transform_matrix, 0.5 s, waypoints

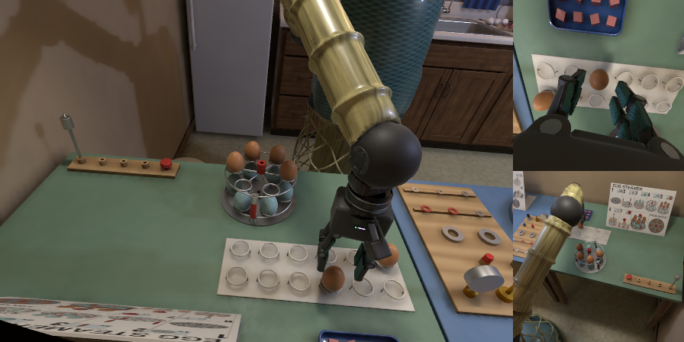R 850 96 98, 0 0 -100, 18 -98 0, 53. Base. Camera 1211 59 541, -73 -28 -62, -41 91 6
matrix: 0.984 0.176 -0.004 0.850 0.176 -0.984 0.000 0.096 -0.004 -0.001 -1.000 0.098; gripper: 0.053
base: 0.000 0.000 0.000

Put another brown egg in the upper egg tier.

matrix: 0.984 0.176 0.000 0.851 0.176 -0.984 0.002 0.094 0.001 -0.002 -1.000 0.044
